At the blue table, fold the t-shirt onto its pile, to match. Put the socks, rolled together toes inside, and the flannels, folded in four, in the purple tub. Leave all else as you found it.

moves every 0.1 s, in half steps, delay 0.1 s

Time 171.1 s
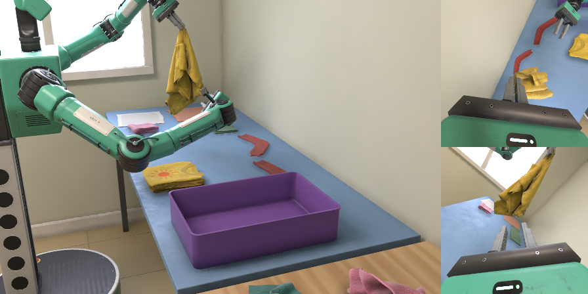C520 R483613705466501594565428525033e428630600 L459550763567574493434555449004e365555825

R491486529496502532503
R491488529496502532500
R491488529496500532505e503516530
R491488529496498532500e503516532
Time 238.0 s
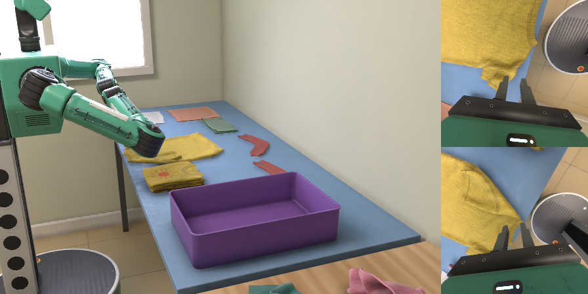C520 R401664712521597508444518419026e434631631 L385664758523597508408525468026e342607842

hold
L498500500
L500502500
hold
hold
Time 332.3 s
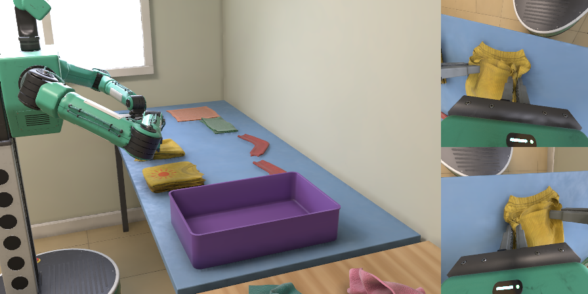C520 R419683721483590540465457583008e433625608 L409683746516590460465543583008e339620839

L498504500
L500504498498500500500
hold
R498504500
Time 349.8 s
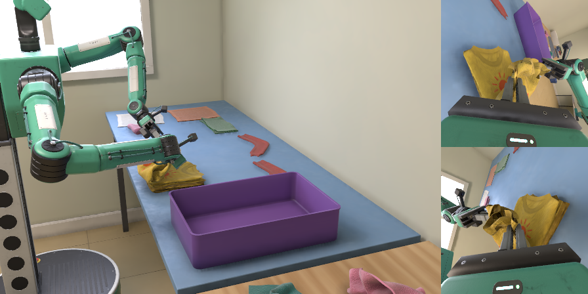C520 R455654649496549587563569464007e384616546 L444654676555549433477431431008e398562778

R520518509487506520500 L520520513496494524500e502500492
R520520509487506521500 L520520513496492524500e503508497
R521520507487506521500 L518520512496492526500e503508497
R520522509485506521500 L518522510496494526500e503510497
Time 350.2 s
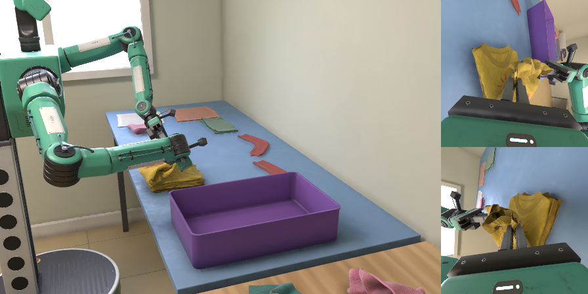C520 R460658650491556582551574455007e390622552 L449659678549557434493427432008e398563777

R519522509485504521500 L516522510498498526500e505516497
R517520508485502521500 L514522510498498526500e506524499
R513522507483502519500 L514522510498498524500e506528501
R511520507486502517500 L512520509499498522500
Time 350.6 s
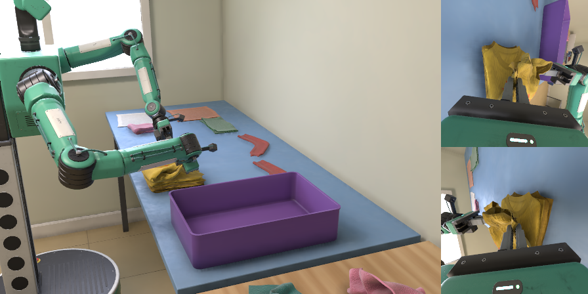C520 R464664652483563576537575446007e398626559 L453664680539564433509426434008e399567778

R511516505488502516500 L508516508497498520500
R507514504488502514500 L507512506498498516500e502528507
R505510503489502510500 L505512505499498514500
R501504502 L503506505500498508500
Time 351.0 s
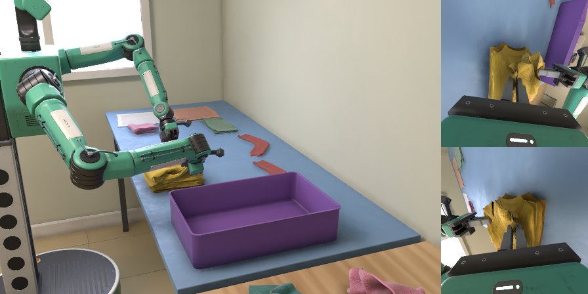C520 R467668653477567570528574439007e402628564 L456668681530568433520427435008e399572779

R498500501498500501500
R498498500 L495496503
hold
hold
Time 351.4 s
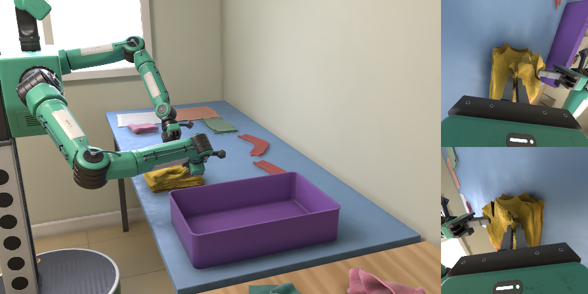C520 R467669653476568569527573437007e403628564 L456669681529568433522427435008e399573779

hold
L498498501
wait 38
R499500498 L497500503500500502500
R499504496500500502500 L497504505
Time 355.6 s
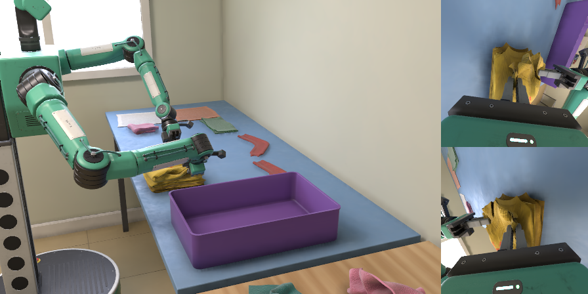C520 R467669653476568569527573437007e403628564 L456669681529568433523427435008e399573779

R501504496 L496506507500500502500
R501504496498502501500 L498504508500500502500
R501504496498502501500 L498504510500500502500e499526514
R501504494498500501500 L496506509500500502500e499528514
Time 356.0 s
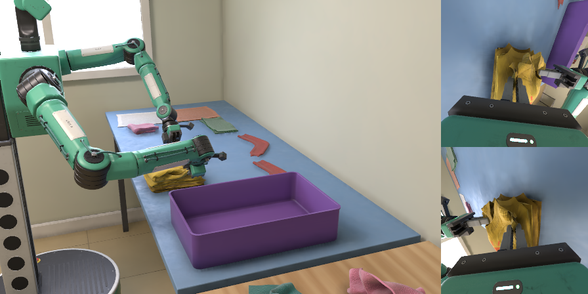C520 R468670652475568569525574437008e403629565 L456670682527568432523427436008e399576781

R501506494498500501500 L496506509500500502500
R503504495 L498504510500500502500
R501502496498500501500
hold
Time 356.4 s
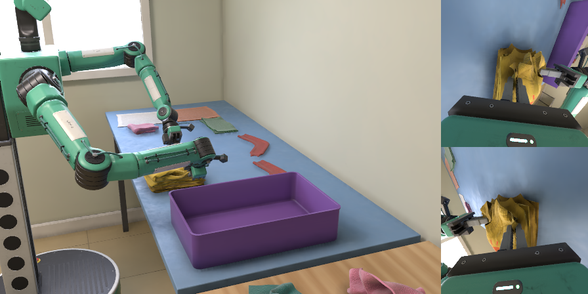C520 R468672652473568569525574437008e404630566 L456672682527568431524426437008e399579783

hold
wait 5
R498498501500500500500 L498498501500500500500
hold
hold
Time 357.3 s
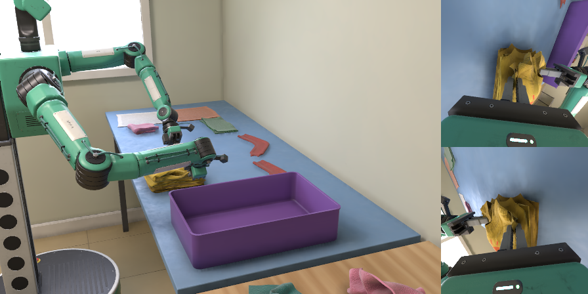C520 R468672652473567569525574438008e404630566 L456672682527567431524426437008e399580784

hold
hold
R499498498498500500519 L497498503502500500518
R499500496 L497500505
R501500494497502497500 L496500507
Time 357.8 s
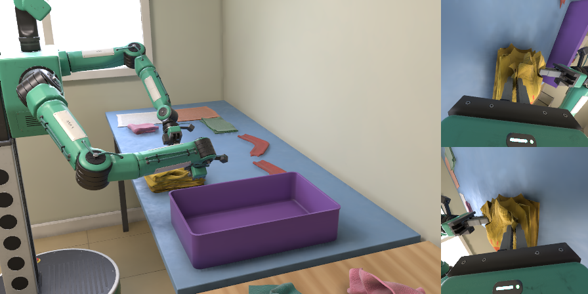C520 R468671652473567569525574438022e404630566 L456671682527567431524426437025e399580784

R501506496 L499500506502500500500
hold
R499502498 L498498501
R499502494 L497498505e498510508
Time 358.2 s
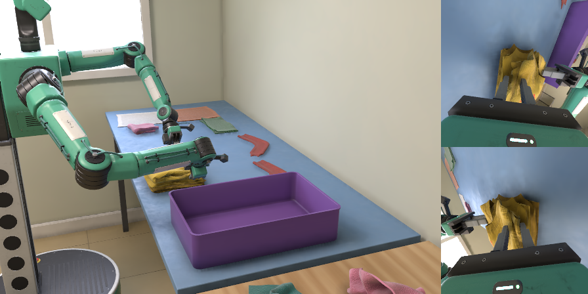C520 R469671651474568569525573437026e404629565 L456672683526568432524427436026e399579784

R500500490 L496496509e497512512
R500500490 L493496511e494508517
R501500486 L492496515e493510519
R504500482 L491498519
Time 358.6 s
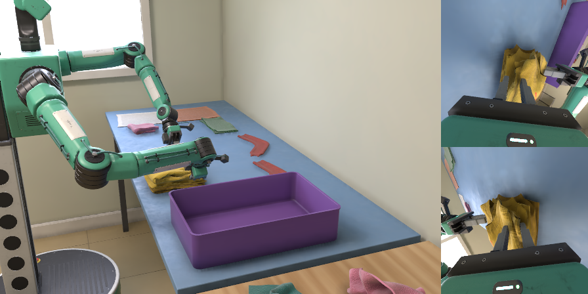C520 R469671649474568569525573437026e403629565 L455672685526568432524427436026e398580787

R505500479 L489498520
R506500477 L489496522
R506498475 L490494526
R508494473 L487492528
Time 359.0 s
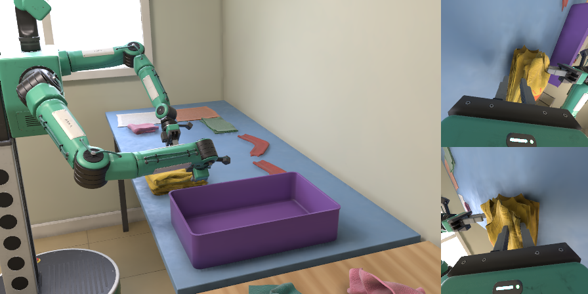C520 R471671645474568569525573437026e403628564 L453671690526568432524427436026e396580792

R508486473 L487486528
R508480477 L488480526
R504474482 L489474520
R501474488 L491474512
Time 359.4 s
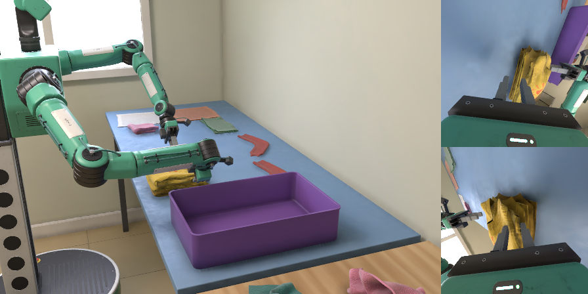C520 R473668639474568568525573436027e403626562 L451668695526568432524427436026e393577797

R499484494 L496484507
R498494500
hold
hold
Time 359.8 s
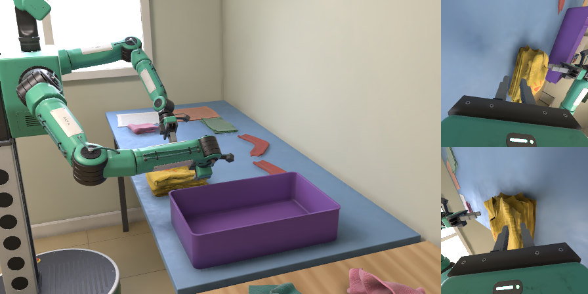C520 R474666638474568568525573436027e403625562 L451666696526568432524427436026e392575798

hold
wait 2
R499498504
hold
R498496501
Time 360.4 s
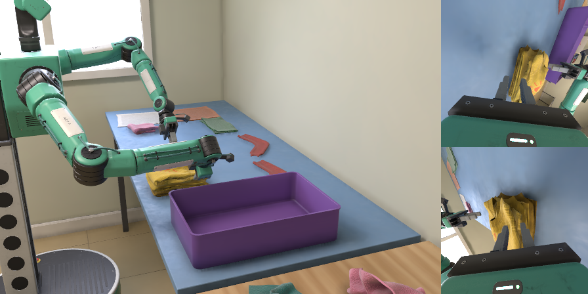C520 R474666638474568568525573436027e403625562 L451666696526568432524427436026e392575798

hold
L496496501500500500503
R498496501 L500494498498500500500
R500494502502500500503 L506492491496500499500
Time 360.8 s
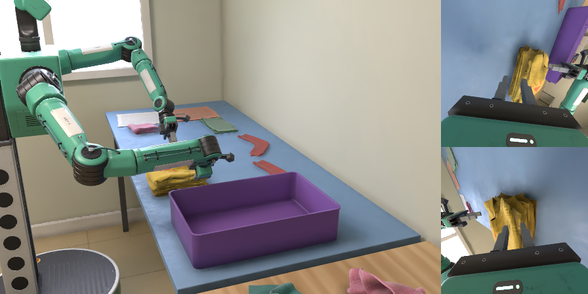C520 R474665638474568568525573436027e403625562 L451665696526568431524426437029e392576798

R500492502 L508492483494500499500
R501490502502500500500 L511492480493500496503
R501490502502502500500 L511492478491500496500
R501492502502502500504 L511490478491500496503
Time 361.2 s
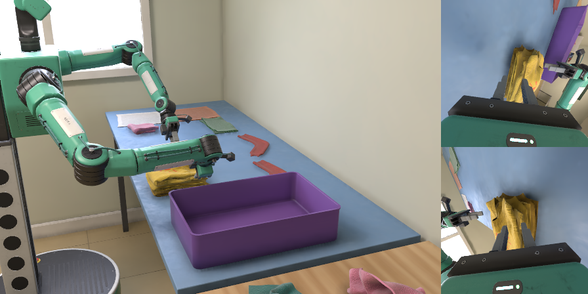C520 R474664638474567570524574437030e404625563 L454664692527564428523423441032e393581798

R500492502501500502500 L514492477491500496500
R499492504503500503500 L514494475489502495503
R501494504504502501500 L512496474489502495500
R501496502504502501504 L512496474489500495500
